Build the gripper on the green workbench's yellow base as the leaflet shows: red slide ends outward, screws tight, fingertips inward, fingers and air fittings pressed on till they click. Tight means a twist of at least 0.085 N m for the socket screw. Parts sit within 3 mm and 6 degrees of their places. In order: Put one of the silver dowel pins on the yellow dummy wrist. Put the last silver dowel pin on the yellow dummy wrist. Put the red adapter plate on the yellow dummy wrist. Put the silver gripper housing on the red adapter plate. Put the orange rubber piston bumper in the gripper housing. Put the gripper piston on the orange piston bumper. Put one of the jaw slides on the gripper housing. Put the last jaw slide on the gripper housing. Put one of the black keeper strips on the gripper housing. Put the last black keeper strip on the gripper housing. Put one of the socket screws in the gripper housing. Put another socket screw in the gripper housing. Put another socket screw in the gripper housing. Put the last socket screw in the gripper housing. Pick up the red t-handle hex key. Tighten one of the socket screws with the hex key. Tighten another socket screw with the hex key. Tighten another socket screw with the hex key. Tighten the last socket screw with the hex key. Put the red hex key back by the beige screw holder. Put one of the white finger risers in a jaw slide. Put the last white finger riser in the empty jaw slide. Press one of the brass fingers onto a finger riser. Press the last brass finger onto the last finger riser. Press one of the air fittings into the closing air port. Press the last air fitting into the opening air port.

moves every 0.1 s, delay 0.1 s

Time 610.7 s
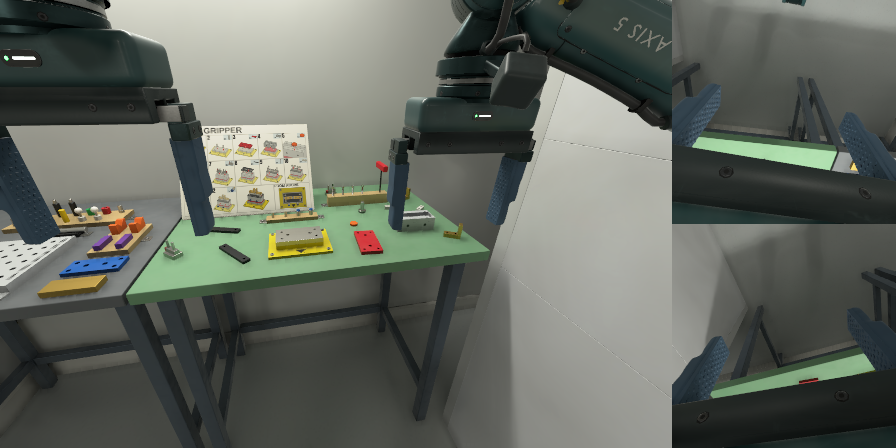C527 R533535317499600500401499488110e596515296 L459527294500600500401500488110e397507270 E494526

hold
R500499500 L500499500
R500495500e500495500 L500495500e500495500
R500490500e500489500 L500490500e500489500
R500485500e500484500 L500485500e500484500
R500481500e500481500 L500481500e500481500
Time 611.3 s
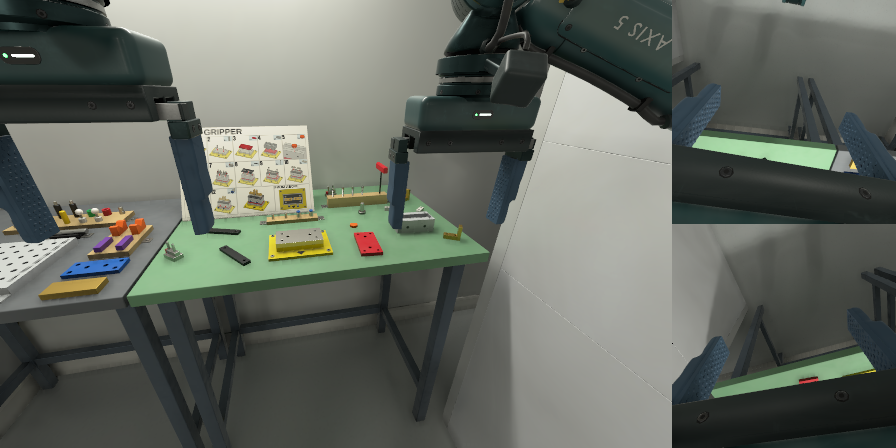C527 R533535317499600500401499488110e596515296 L459527294500600500401500488110e397507270 E494526

R500476500e499478500 L500476500e501478500
R500474500e498477500 L500474499e502477500
R500476500e499478500 L500476500e501478500
R500477500e500478500 L500477500e501478500
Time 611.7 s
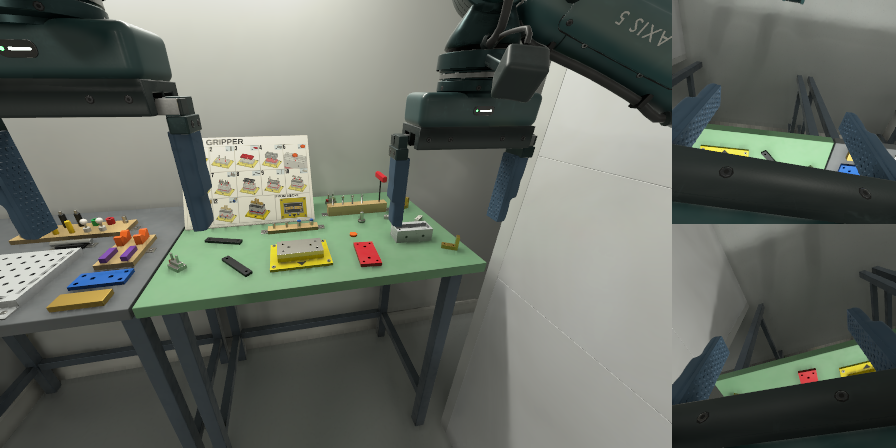C527 R533534317499600500401499488110e596515296 L459526294500600500401500488110e397507270 E494526

R500478500e500478500 L500478500e500479500
R500480500e500479500 L500480500e500479500
R500480500e500480500 L500480500e500479500
R500481500e500480500 L500480500e500480500
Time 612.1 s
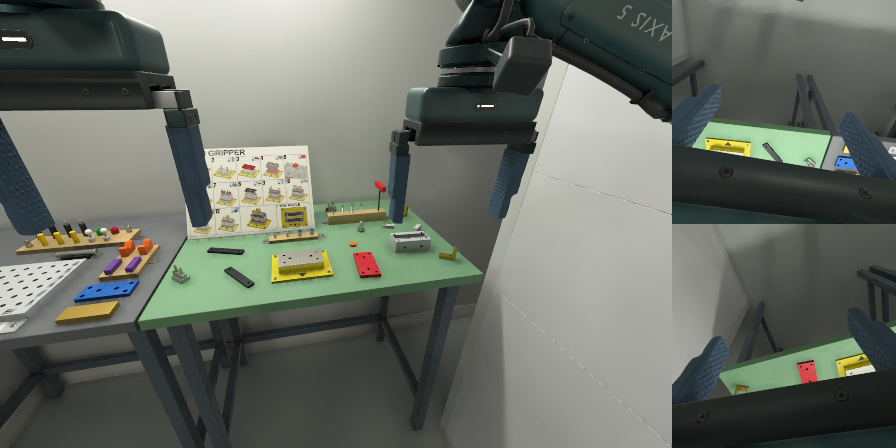C527 R533534317499600500401499488110e595514296 L459526294500600500401500488110e398507270 E494526

R500481500e500480500 L500481500e500480500
R500479500e500479500 L500480500e500480500
R500479500e500480500 L500480500e500480500
R500480500e500480500 L500480500e500480500
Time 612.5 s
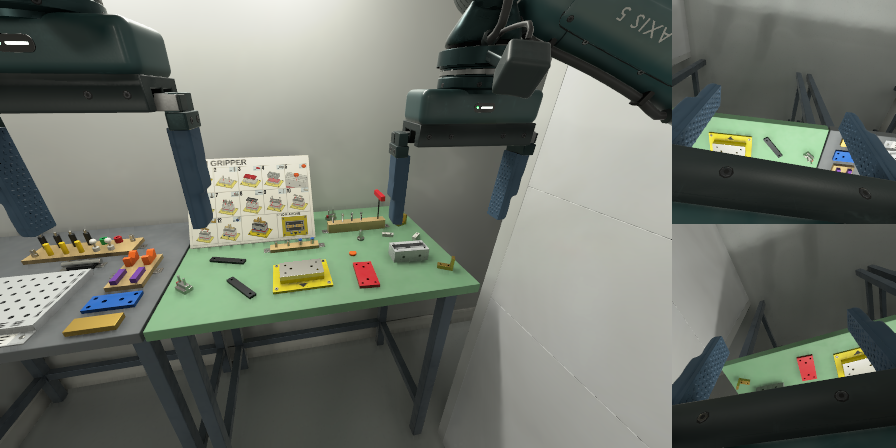C527 R533534317499600500401499488110e595514296 L459526294500600500401500488110e398507270 E494526

R500480500e500480500 L500479500e500479500
R500480500e500480500 L500480500e500479500
R500480500e500480500 L500480500e500480500
R500481500e500480500 L500481500e500480500
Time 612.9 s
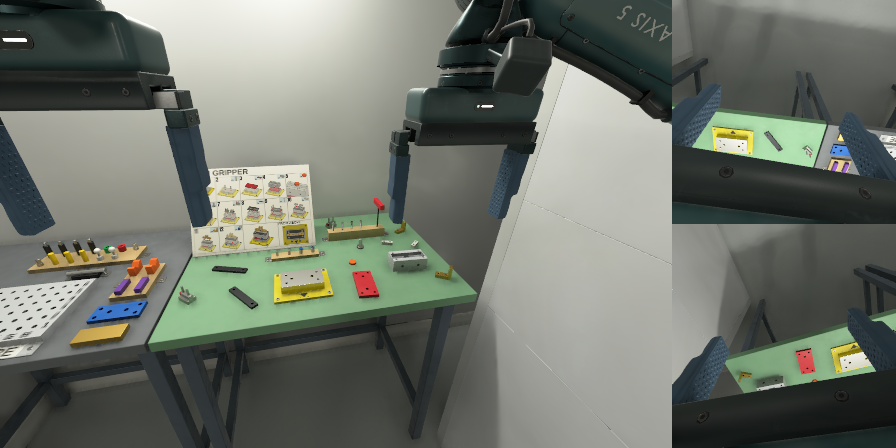C527 R533534317499600500401499488110e595514296 L459526294500600500401500488110e398506270 E494526

R500481500e500480500 L500480500e500480500
R500480500e500480500 L500480500e500480500
R500480500e500480500 L500480500e500480500
R500480500e500480500 L500480500e500480500
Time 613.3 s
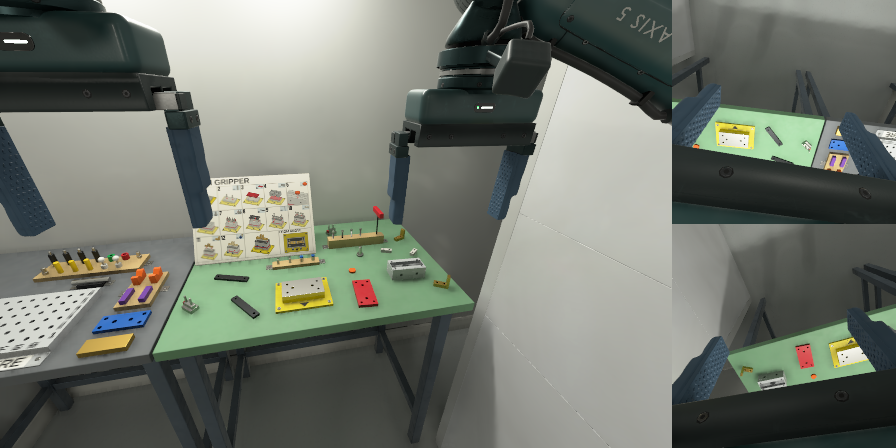C527 R533534317499600500401499488110e595514296 L459526294500600500401500488110e398506270 E494526

R500480500e500480500 L500480500e500480500
R500480500e500480500 L500480500e500480500
R500482500e501481500 L500482500e499481500
R500486500e502483500 L500487500e498483501
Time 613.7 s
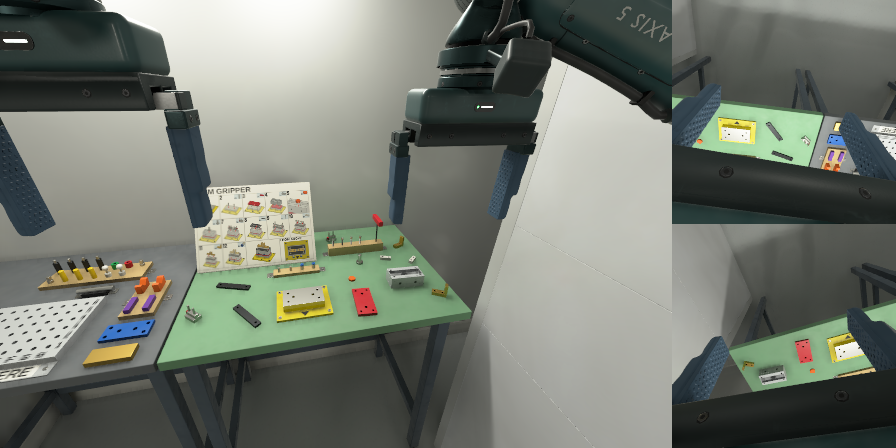C527 R533534317499600500401499488110e595514296 L459526294500600500401500488110e398506270 E494526

R500492500e502489500 L500492501e498489500
hold
hold
hold
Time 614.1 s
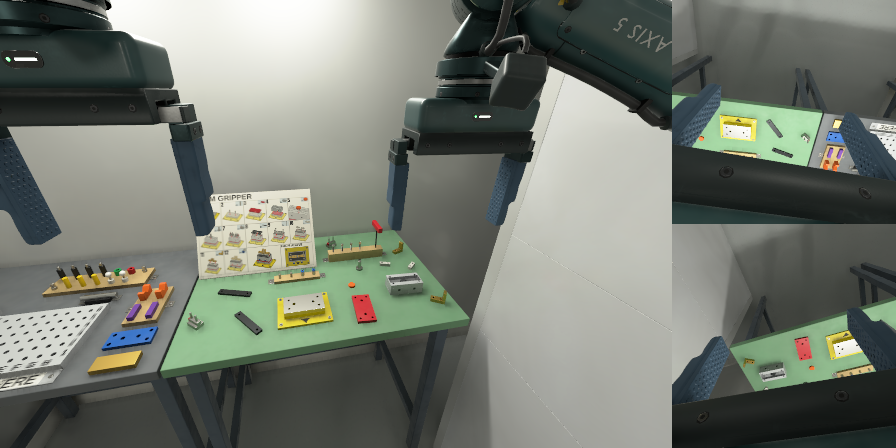C527 R533536317499600500401499488110e596515296 L459528294500600500401500488110e397507270 E494526

L500499499
hold
B501500500
B506501501
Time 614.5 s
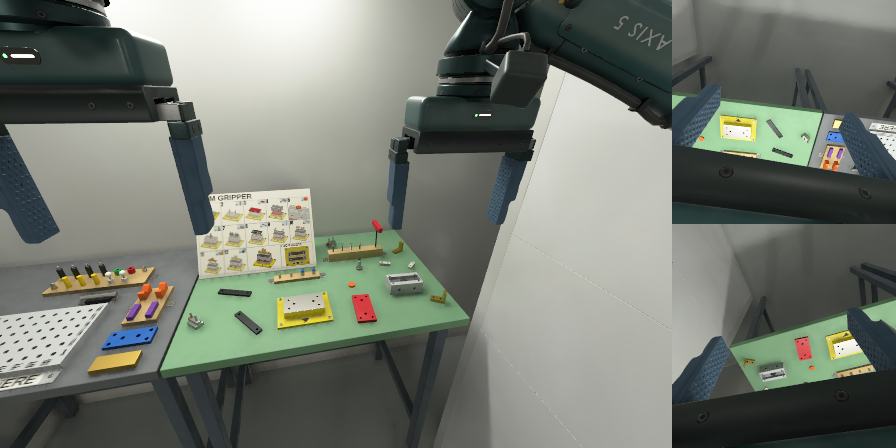C527 R533535317499600500401499488110e596515296 L459527294500600500401500488110e397507270 E494526

B515504502
B525507504
B535509505
B544511506
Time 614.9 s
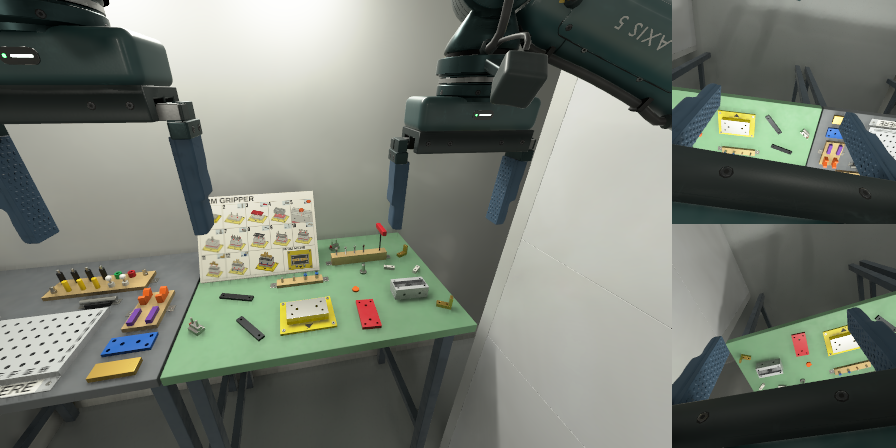C527 R533535317499600501401499488110e597515294 L459527294500600500401500488110e398507269 E494526

B552513507
B558514508
B563516509
B567517510
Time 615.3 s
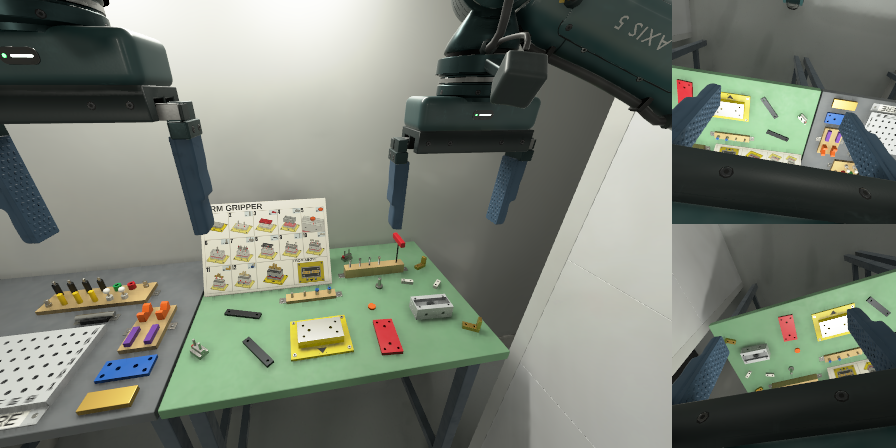C527 R533535317499600501401499488110e597515292 L459527294500600500401500488110e398507267 E494526

B568517510
B567517509
B565517509
B563516509
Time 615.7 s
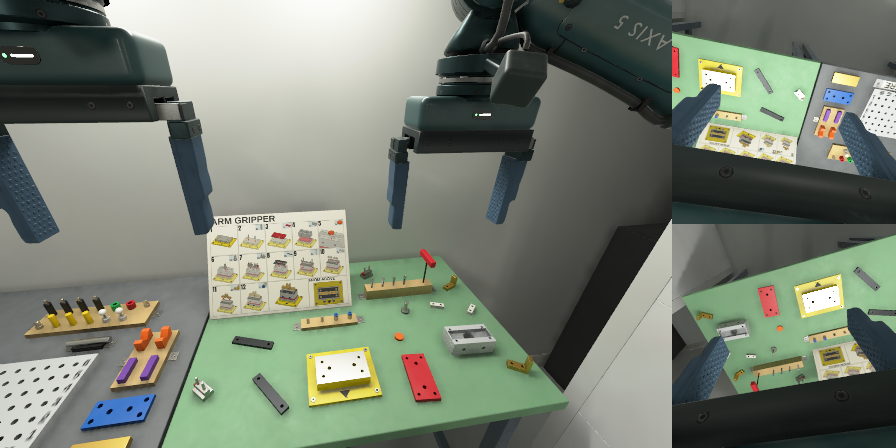C527 R533535317499600500401499488110e597515292 L459527294500600500401500488110e398507267 E494526

B558514509
B553513508
B545511506
B537509505
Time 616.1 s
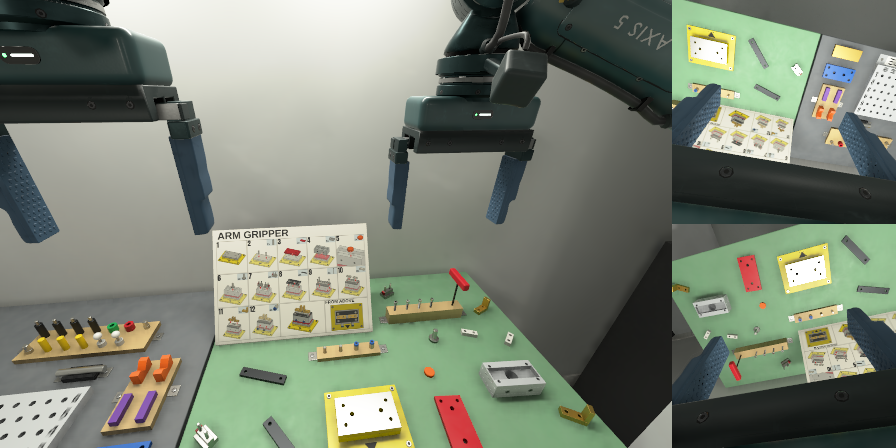C527 R533535317499600500401499488110e597515293 L459527294500600500401500488110e398507267 E494526

B527507504
B517505503
B507502501
hold
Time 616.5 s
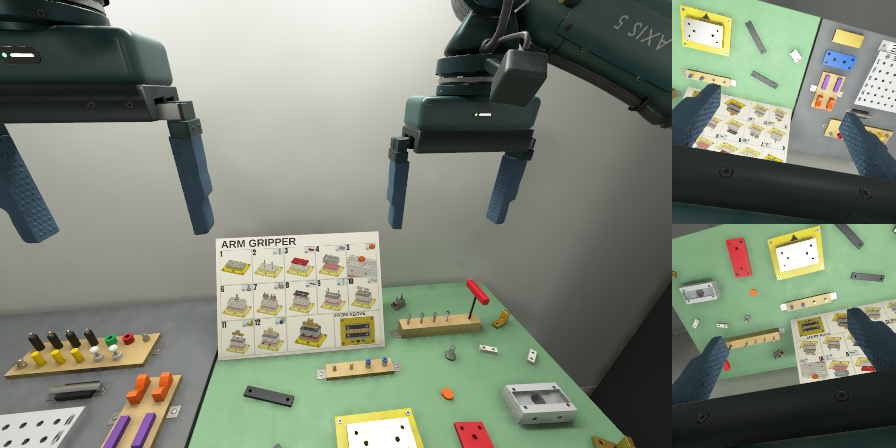C527 R533535317499600500401499488110e596515295 L459527294500600500401500488110e397507269 E494526

hold
hold
hold
hold
